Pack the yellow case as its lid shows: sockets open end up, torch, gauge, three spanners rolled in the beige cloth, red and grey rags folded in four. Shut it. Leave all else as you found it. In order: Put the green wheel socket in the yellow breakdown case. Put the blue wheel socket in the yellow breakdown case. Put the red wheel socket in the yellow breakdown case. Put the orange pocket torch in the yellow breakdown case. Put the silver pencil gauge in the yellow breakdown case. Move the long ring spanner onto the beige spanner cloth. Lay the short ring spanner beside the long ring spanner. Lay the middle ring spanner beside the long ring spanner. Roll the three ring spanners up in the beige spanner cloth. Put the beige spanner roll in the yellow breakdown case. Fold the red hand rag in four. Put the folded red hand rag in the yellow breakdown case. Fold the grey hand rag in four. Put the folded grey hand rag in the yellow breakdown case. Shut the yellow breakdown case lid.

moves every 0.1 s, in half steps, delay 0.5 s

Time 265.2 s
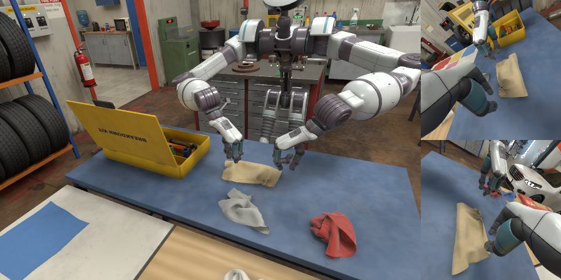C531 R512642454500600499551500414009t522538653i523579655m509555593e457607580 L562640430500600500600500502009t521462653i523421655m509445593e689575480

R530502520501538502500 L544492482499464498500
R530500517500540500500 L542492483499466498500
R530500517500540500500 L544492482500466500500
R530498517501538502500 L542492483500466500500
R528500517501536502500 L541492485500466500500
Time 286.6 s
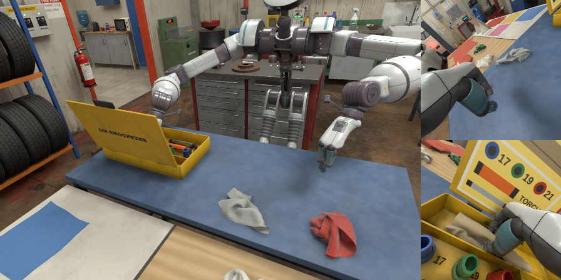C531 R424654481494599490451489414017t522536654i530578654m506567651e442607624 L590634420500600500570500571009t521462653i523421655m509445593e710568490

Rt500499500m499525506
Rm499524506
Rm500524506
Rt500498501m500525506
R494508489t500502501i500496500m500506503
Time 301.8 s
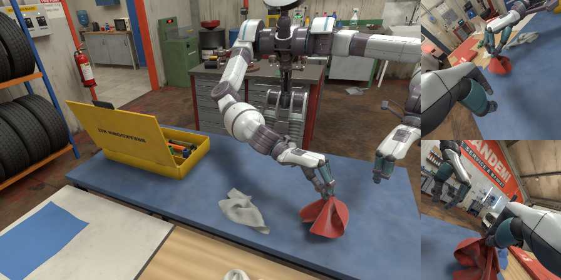C531 R577634388539578450547437439000t521548655i531565655m506560653e509610537 L626636403500600500576500565009t521462653i523421655m509445593e726569501

R489438538507512502500
R485448544508514501500
R483452548510516503500
R479454548510518503500
R477456552510518503500
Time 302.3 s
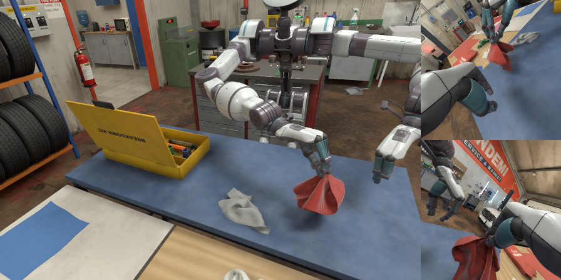C531 R574618396531581450544441432000t521548655i531565655m506560653e491592540 L626636403500600500576500565009t521462653i523421655m509445593e726569501

R477458552510518503500
R477458552508518504500
R478458551509518506500e472470519
R478458551511518504500e475464516
R480456550510516503500e478464514
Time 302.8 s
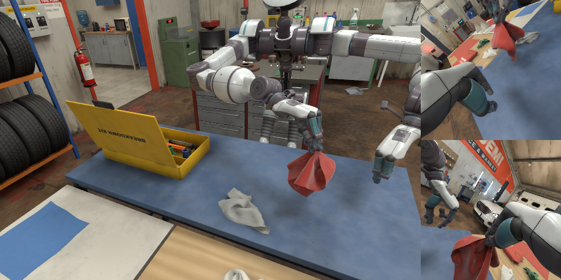C531 R570604407523584452535446423000t521548655i531565655m506560653e482586546 L626636403500600500576500565009t521462653i523421655m509445593e726569501

R481466544510514503500
R487476532507512502500
R492484519504508502500
hold
hold
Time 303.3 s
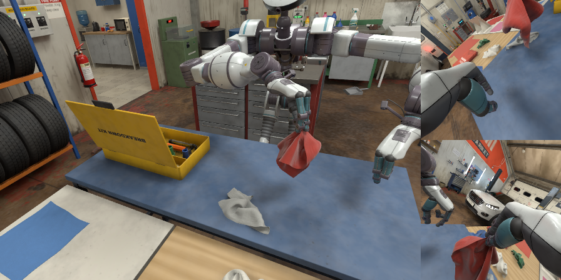C531 R563592422512589455522454414000t521548655i531565655m506560653e473580552 L626636403500600500576500565009t521462653i523421655m509445593e726569501

hold
hold
hold
hold
hold
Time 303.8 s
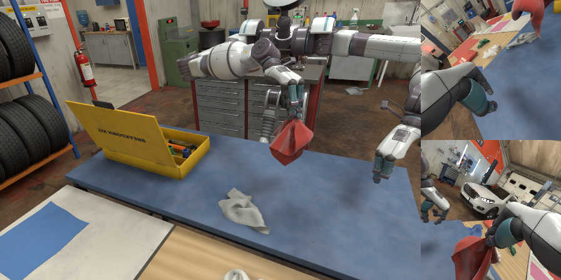C531 R560588429508590458516457411000t521548655i531565655m506560653e471578553 L626636403500600500576500565009t521462653i523421655m509445593e726569501

hold
hold
hold
hold
hold
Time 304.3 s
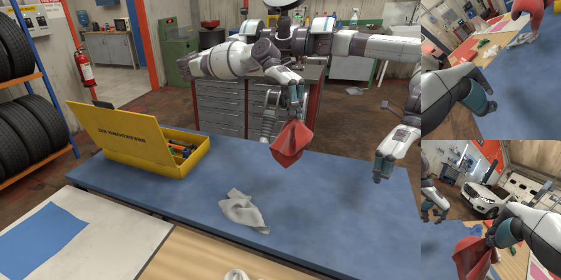C531 R560588428508590458516457411000t521548655i531565655m506560653e471577553 L626636403500600500576500565009t521462653i523421655m509445593e726569501

hold
hold
hold
hold
hold
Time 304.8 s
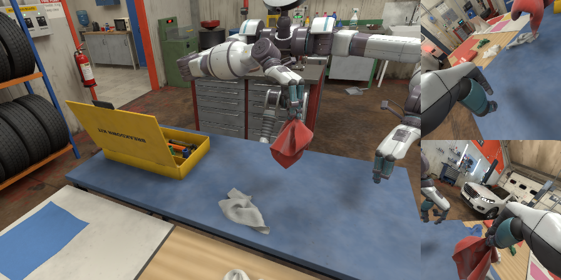C531 R560588428508590458516457411000t521548655i531565655m506560653e471577553 L626636403500600500576500565009t521462653i523421655m509445593e726569501

hold
hold
hold
hold
hold
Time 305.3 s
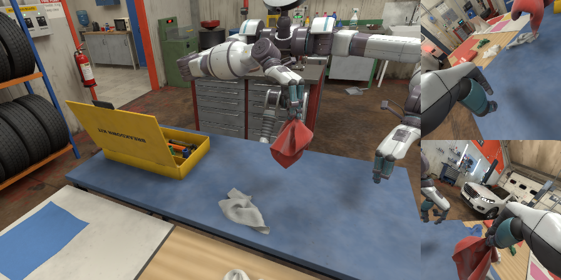C531 R560588428508590458516457411000t521548655i531565655m506560653e471577553 L626636403500600500576500565009t521462653i523421655m509445593e726569501

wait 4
Lt500501501i500498501m500500501
Lt499512502i500485502m499499513
Lt500528503i502470503m498488538
Lt500543500i502461500m497454556
Lt501536497i506465496m498429545
Lt500526495i505479495m499437522
Lt500512497i504489497m500469505
Lm500488500
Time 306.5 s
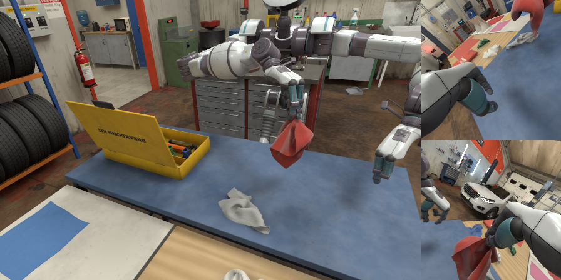C531 R560588428508590458516457411000t521548655i531565655m506560653e471577553 L626636403500600500576500565019t521469655i523413657m508446601e726569501

hold
hold
hold
L495498504502498503500t500494501i500501500m500501499
L490496507503494508500t500490502i500505501m500505500
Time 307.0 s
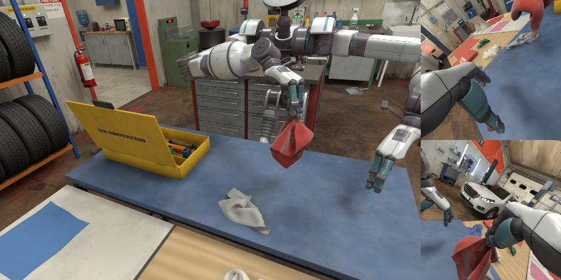C531 R560588428508590458516457411000t521548655i531565655m506560653e471577553 L626636403500600500576500565119t521513652i529374655m506373655e726569501

L485494514506488515500t500488501i500508500m500508500
L480492517508484521500t500488500i500507499m500510500
L476490521512480526500t500489500m500511500
L471490521511480529500t500490500i500505499m500511500
L469492523511478529500t500490500i500507500m500511500
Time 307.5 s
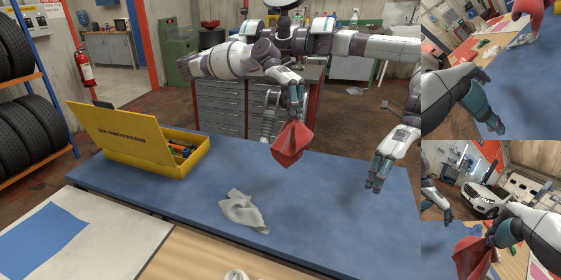C531 R560588428508590458516457411000t521548655i531565655m506560653e471577553 L626636404498600501576501565117t521511653i530375655m505371654e726569501

L472492523511478529500t500489500i500509500m500511500
L471492524511478529500t500489500i500510500m500511500
L471492524511480529500t500490500i500511500m500511500
L471492524511480529500t500491500i500511500m500511500e516496515
L471492524513478528500t500492500i500511500m500511500
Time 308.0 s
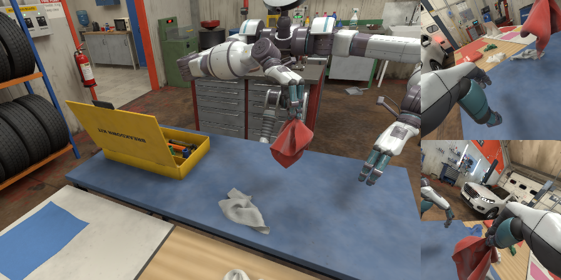C531 R560588428508590458516457411000t521548655i531565655m506560653e471577553 L618633409475596508561510578083t521491653i529387655m506388655e730571505

L469492525513478528500t500493500i500511500m500505500
L471492524511478529500t500499500i500505500m500505500
L472496526511478529500t500498500i500504500m500504500
L470496527511478529500t500498499i500503499m500503499
L467494527511480529500t500500499i501502500m500501500
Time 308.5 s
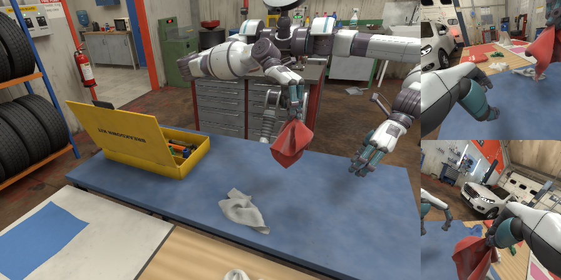C531 R560588428508590458516457411000t521548655i531565655m506560653e471578553 L610631415453587510544514589054t521478653i529402655m506404655e733571508

L467494527511480529500t500499500i500502500m500501500
L469492525511478529500t500494500i500504500m500503500
L469494525513478528500t500501501i500501500m501500500
L471494524511480529500t500501500i500499500m500499500
L468494524511480529500m500499500
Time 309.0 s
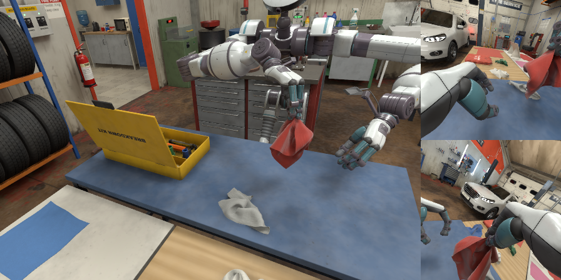C531 R560588428508590458516457411000t521548655i531565655m506560653e471578553 L601628422429570507521512597040t521472653i530412654m506411654e736573511

L467498519511482524500i500498500
L464502515509486518500e489550498
L463508507504492512500e481546492
L464516502
L463518497
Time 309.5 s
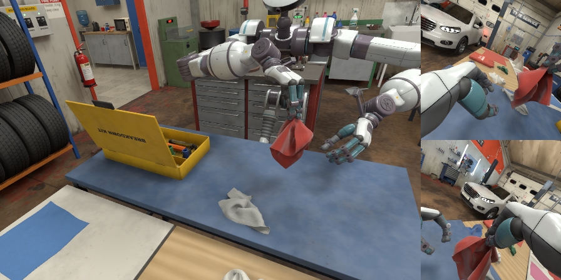C531 R560588428508590458516457411000t521548655i531565655m506560653e471578553 L592626428414550499501504600040t521472653i530413655m506411654e737581513

L460518497
L460518497
L462518499
L466516498500498500500
L468516497
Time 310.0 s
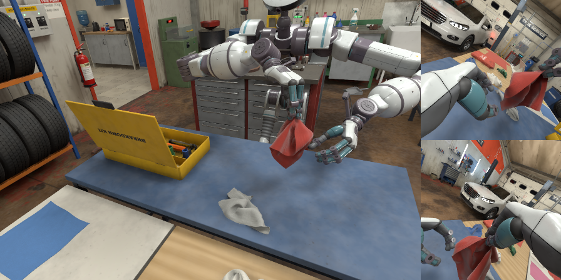C531 R560588428508590458516457411000t521548655i531565655m506560653e471578553 L583628430410542495494500600041t521473653i530412655m506412654e732591510

L473512497
L483508500
L493502500
hold
hold
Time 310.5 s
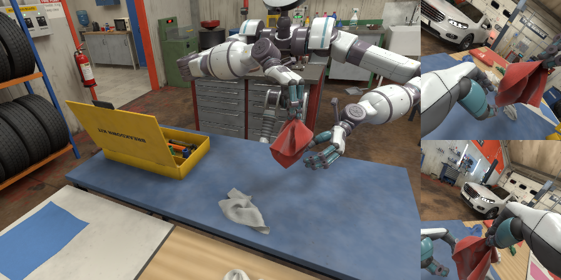C531 R560588428508590458516457411000t521548655i531565655m506560653e471578553 L574632430410542494494500600041t521473653i530412655m506412654e726597507

hold
hold
hold
L500502500
L496504501
L490506500
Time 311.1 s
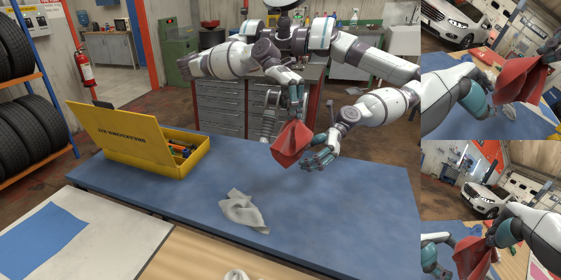C531 R560588428508590458516457411000t521548655i531565655m506560653e471578553 L571633429410542494493500600041t521473653i530412655m506412654e723600505

L483510498
L478514497e482510489
L472516499
L470514500
L473514500
L474514499
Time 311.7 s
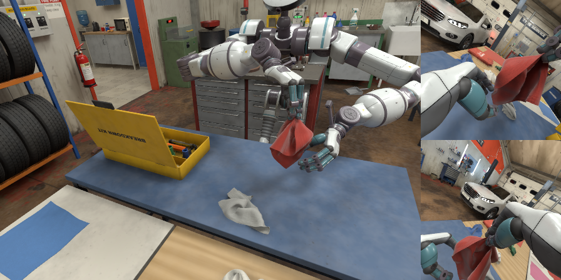C531 R560588428508590458516457411000t521548655i531565655m506560653e471578553 L570634429410542494493500600041t521473653i530412655m506412654e722602504

L480512497
L486508498
L493504500
hold
hold
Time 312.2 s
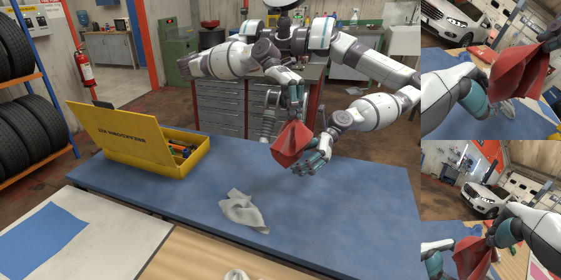C531 R560588428508590458516457411000t521548655i531565655m506560653e471578553 L563637429410542494494500600041t521473653i530412655m506412654e717605502

hold
hold
hold
Lt500498500i500502500m500502500
Lt500495500i500505500m500505500
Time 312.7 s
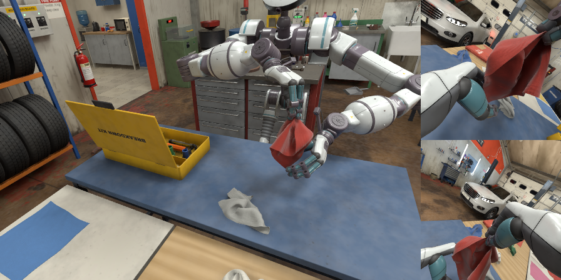C531 R560588428508590458516457411000t521548655i531565655m506560653e471578553 L560639429410542494493500600041t521473653i530412655m506412654e714608501

hold
Lt500496500i500505500m500505500
Lt500497500i500505500m500505500
Lt500497500i500505500m500505500
Lt500497500i500505500m500505500
Lt500496500i500505500m500505500
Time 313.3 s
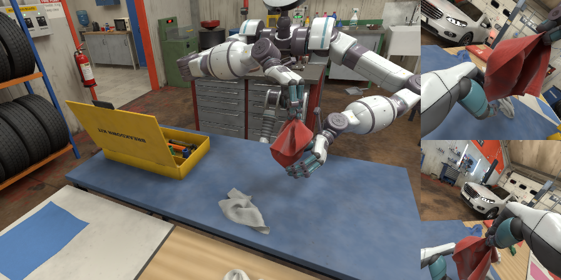C531 R560588428508590458516457411000t521548655i531565655m506560653e471578553 L560639429410542494493500600035t521470653i530415655m506415654e714608501

Lt500496500i500505500m500505500
Lt500496500i500505500m500505500
Lt500496500i500505500m500505500
Lt500496500i500505500m500505500
Lt499496500i500506500m500505500
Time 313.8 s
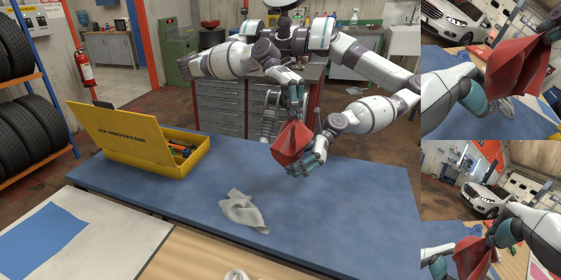C531 R560588428508590458516457411000t521548655i531565655m506560653e471578553 L560639429410542494493500600021t522465653i530423655m506423654e714608501

Lt499496500i500506500m500505500
Lt500496500i500505500m500505500
Lt500496500
Lt500496500
Lt500496500i500502500m500502500
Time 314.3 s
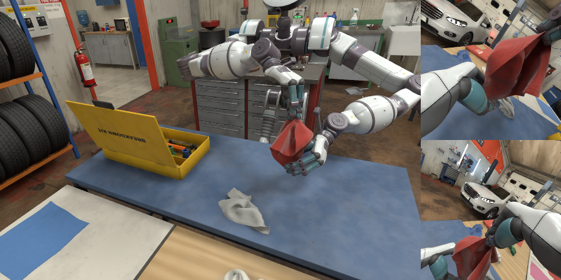C531 R560588428508590458516457411000t521548655i531565655m506560653e471578553 L560639429410542494493500600009t522459653i530430655m506430655e714608501

Lt500495500i500505499m500504500
Lt500494500
Lt500493500
Lt501492498i500508498m500503499
Lt502485495i499512496m500506498
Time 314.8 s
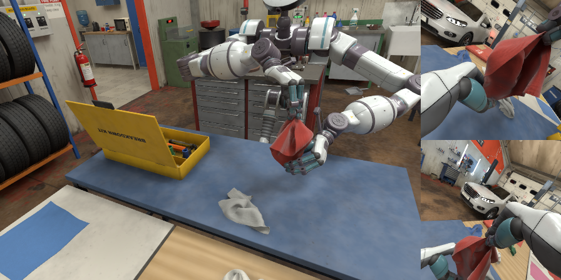C531 R560588428508590458516457411000t521548655i531565655m506560653e471578553 L560639429410542494493500600000t521454653i530435655m506435655e714608501

Lt502478492i499516494m501508496
hold
Lt503477492i499515494
hold
hold
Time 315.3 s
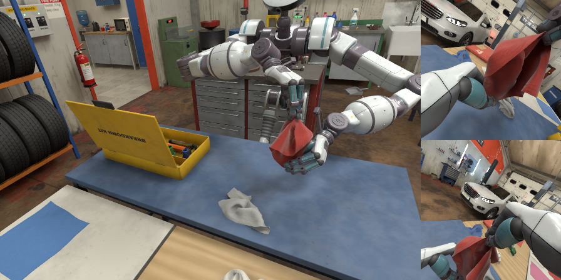C531 R560588428508590458516457411000t521548655i531565655m506560653e471578553 L560639429410542494493500600000t521453655i530436655m506438655e714608501

hold
hold
hold
hold
hold
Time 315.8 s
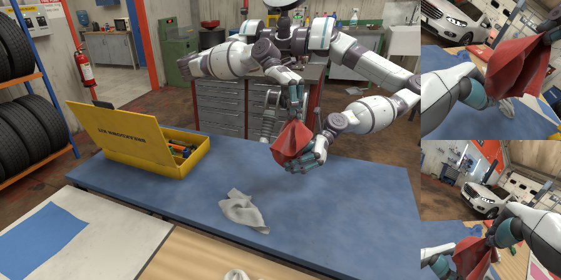C531 R560588428508590458516457411000t521548655i531565655m506560653e471578553 L560639429410542494493500600000t520453654i530437655m507440655e714608501

hold
hold
L506496498500502497500
R498500501502502499500 L515490494499506496500
R497500502 L526480488498510491500
R498500504504504499500 L534476485499512488500
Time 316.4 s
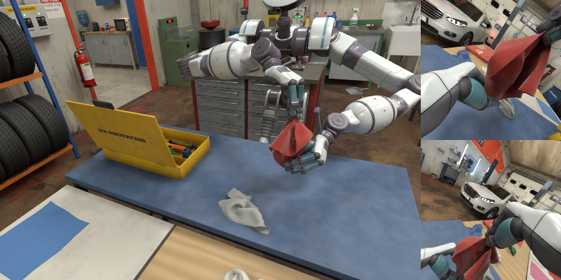C531 R560588428508590458516457411000t521548655i531565655m506560653e471578553 L560639429410542494493500600000t520453654i530437655m507440655e714608501

R496500505506504498500 L540470480499514486500
R496500505505506496500 L544470479501516484500e524410492
R492502506505506496500 L546468478500516483500e524408495
R492502509506508495500 L544468479500516483500e519420498
R492500509509508496500 L543468481500516483500e516434501
R493500508509510496500 L544466479498516484500e515438504
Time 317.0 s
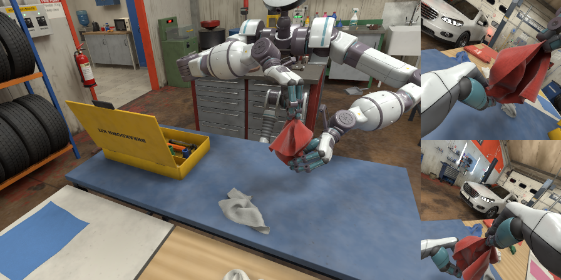C531 R559588429508591460514459410000t521548655i531565655m506560653e471577553 L566636427412548500500501600000t520453654i530437655m507440655e719596500

R493502508509510496500 L540464483497516482500
R492500509508510494500 L537458483494514482500
R490504510508508494500 L530456487493514480500
R490504510508510497500 L528452487490514480500
R492502509508510497500 L526450488489516478500
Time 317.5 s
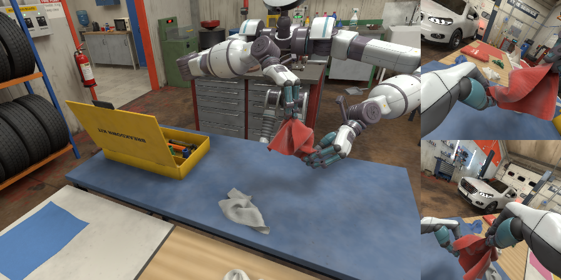C531 R558588431509593464507463407000t521548655i531565655m506560653e471577553 L576629422420559510513501599000t520453654i530437655m507440655e723580499

R492502509509510496500 L527450490489516478500
R492502509509508496500 L527450490489514478500
R492502509509508496500 L526450491489514478500e500474500
R492500509508510494500 L521448492486514478500
R492502509506510495500 L515446494483514478500
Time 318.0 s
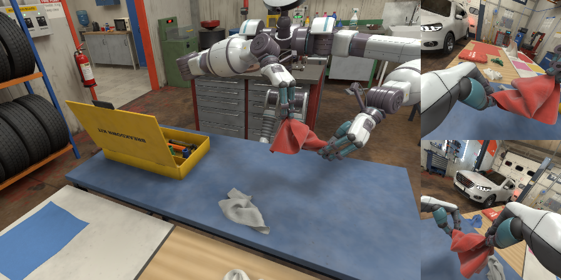C531 R555589434510595470497470405000t521548655i531565655m506560653e471576553 L587618418433573515527504596000t520453654i530437655m507440655e725569501

R493502508508508497500 L507446500482514479500
R494502505506506498500e498490501 L502442503480514480500m500506497
R495500504503504498500 L499444506478514481500
R495500504503504498500 L499450506480514483500
L498464507486510485500
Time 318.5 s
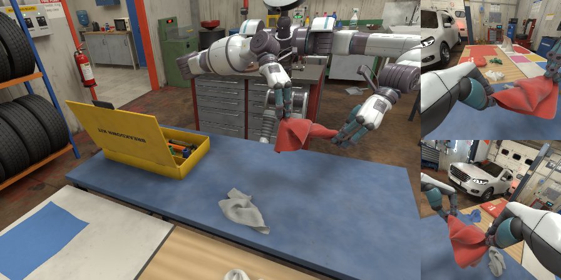C531 R554590436513596476489477403000t521548655i531565655m506560653e471576553 L593607416448584514539508592000t520452654i530437655m507440655e725564501

R498500501 L500474503491506492500
L500488500496504495500
hold
hold
hold
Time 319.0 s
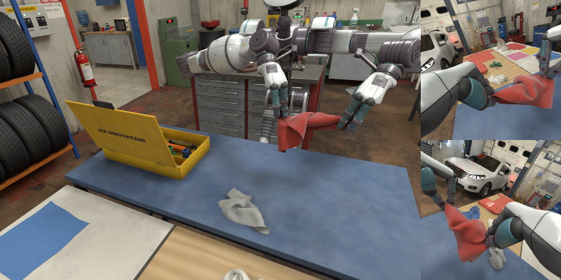C531 R552590437514597479483482403000t521548655i531565655m506560653e470575554 L595593416465594504551516584000t520452654i530437655m506440654e724559500

hold
hold
hold
hold
hold
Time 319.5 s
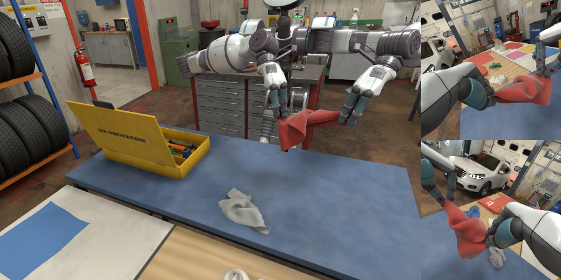C531 R552590438514597480483482403000t521548655i531565655m506560653e470575554 L595590416469595501555517582000t520452654i530437655m506440654e723558499

hold
hold
hold
hold
R496500501t502524492i498487495m500497499
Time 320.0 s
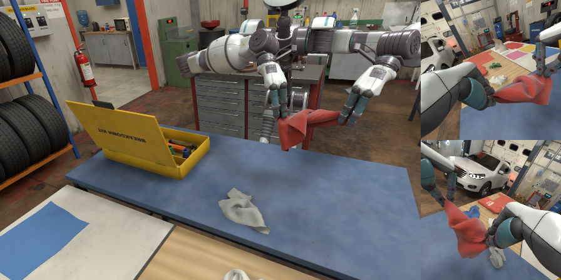C531 R552590438514597480483482403000t521548655i531565655m506560653e470575554 L595590416469595501555517582000t520452654i530437655m506440654e723558499

R491500504t502520494i498489496m500498499
R488500507t502517495i499491497m500499500
R488500507t502515496i500492497
R489500506t502514496i500493498m500500499
R489500506t501513497m500500499
R489500506t501512497
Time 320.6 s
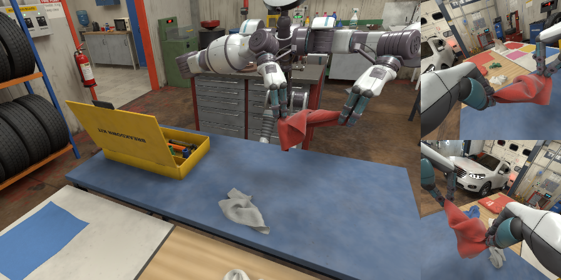C531 R551590438514597480483482403000t521548655i530565655m506560654e470575554 L595590416469595501555517582000t520452654i530437655m506440654e723558499

R489500506i499493498m500500501
R489500506t502510497m500500501
R489500506i499493498
R489500506
R488500504
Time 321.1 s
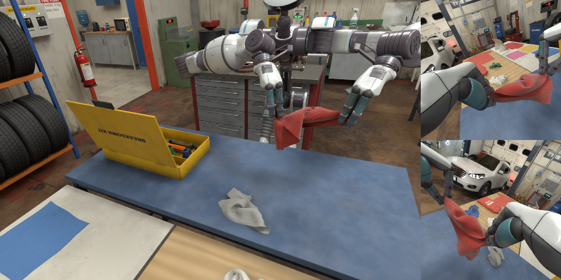C531 R548590439514597480483482403000t520549655i531566656m506561653e468575556 L595590416469595501555517582000t520452654i530437655m506440654e723558499

R486500505
R488500507
R489500506
R489500506
R489500506
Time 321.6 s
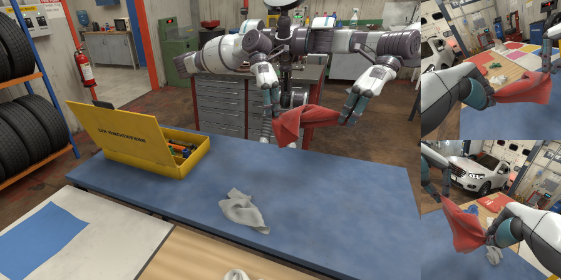C531 R546590441514597480483482403000t520549655i530566656m506561654e466576558 L595590416469595501555517582000t520452654i530437655m506440654e723558499

R489500506
R492500503
hold
hold
hold
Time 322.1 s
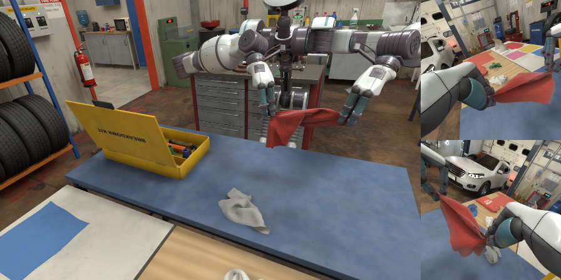C531 R543590442514597480483482403000t520549655i530566656m506561654e464576560 L595590416469595501555517582000t520452654i530437655m506440654e723558499

hold
hold
hold
hold
hold
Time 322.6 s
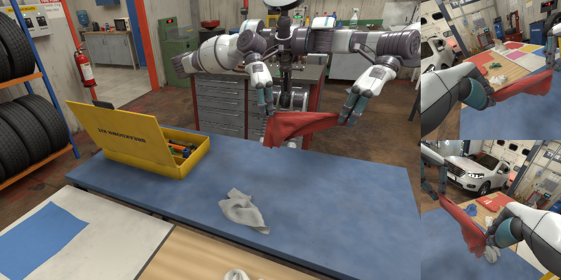C531 R542590443514597480483482403000t520549655i530566656m506561654e464576561 L595590416469595501555517582000t520452654i530437655m506440654e723558499

hold
hold
hold
hold
hold
